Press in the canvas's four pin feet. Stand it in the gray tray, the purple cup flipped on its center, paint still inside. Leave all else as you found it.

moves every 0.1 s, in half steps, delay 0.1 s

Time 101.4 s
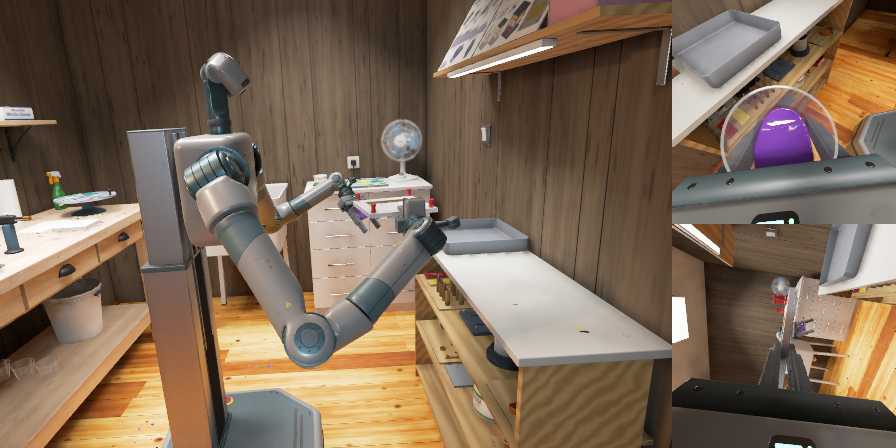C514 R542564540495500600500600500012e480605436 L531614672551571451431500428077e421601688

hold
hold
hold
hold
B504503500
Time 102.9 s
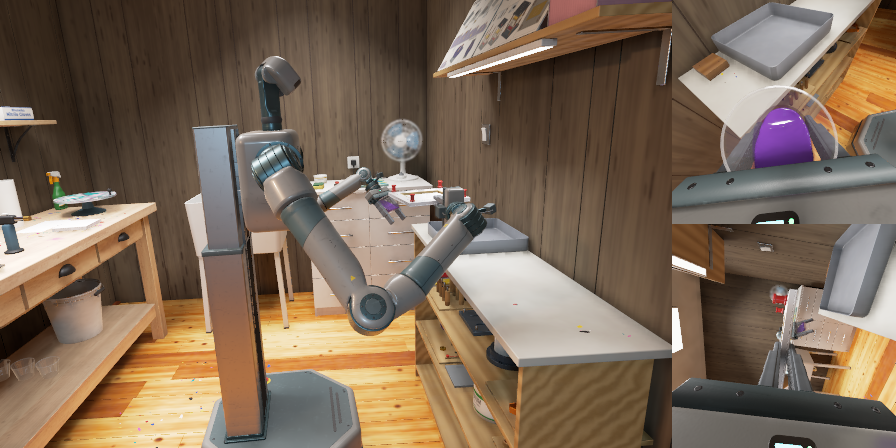C514 R577565572494500600500600500012e513605466 L565614705551571451431500428077e453601718

B539531501
B531525501
B522518501
B512509500
hold
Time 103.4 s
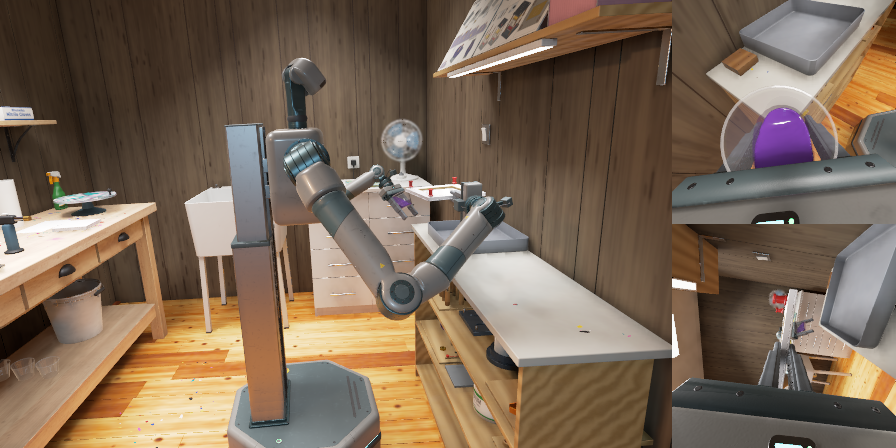C514 R593565588494500600500600500012e530604483 L581614720551571451431500427077e469601735

hold
hold
hold
hold
hold
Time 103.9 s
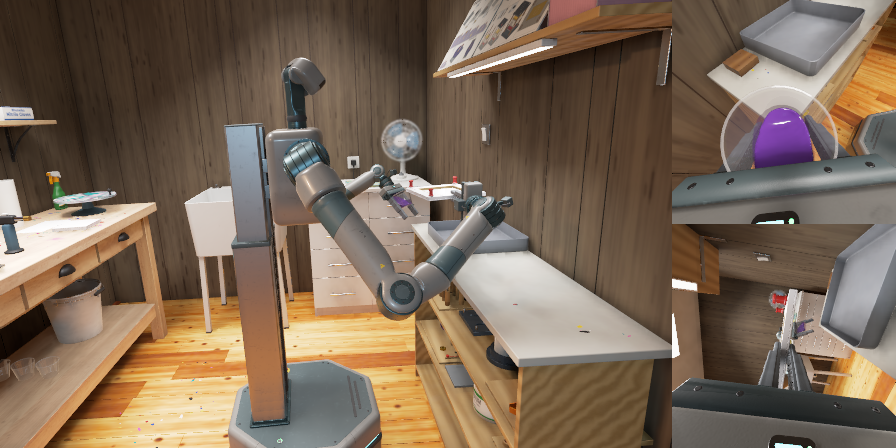C514 R593564587494500600500600500012e531605484 L581614720552571451431500427077e470601735

hold
hold
hold
hold
hold
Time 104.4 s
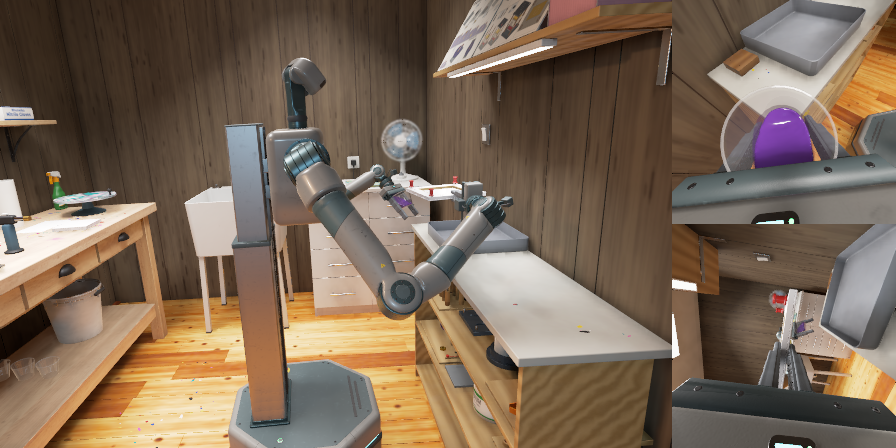C514 R593564587494500600500600500012e531605484 L581614720552571451431500427076e471601735

hold
hold
hold
hold
hold
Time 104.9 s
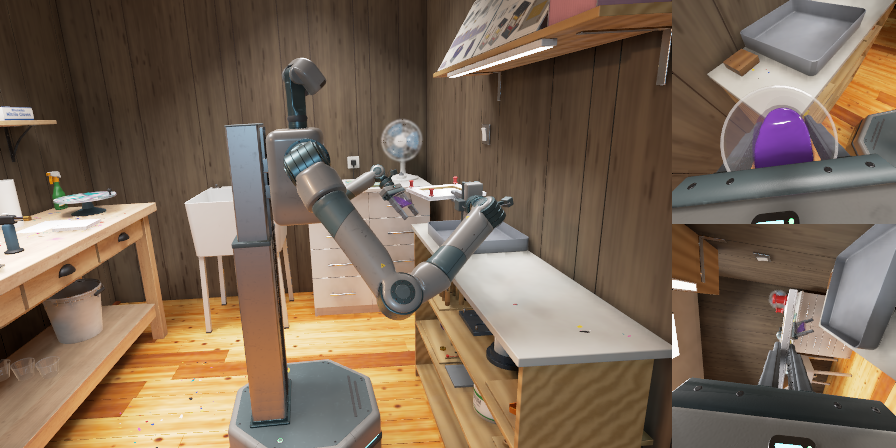C514 R593564587494500600500600500012e531605484 L581614720552571451431500427076e471601735

hold
hold
L498498499
L498500499
L498506499
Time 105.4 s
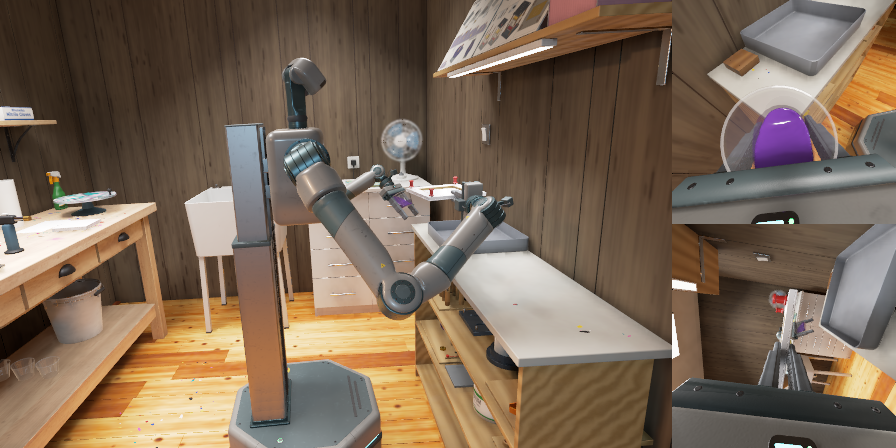C514 R593564587494500600500600500012e531605484 L581614720552571451431500427076e471601735

L501514498501500503500
L501522498504500506500
L503530497508500507500
L503534497513500511500
L504538495516500516500
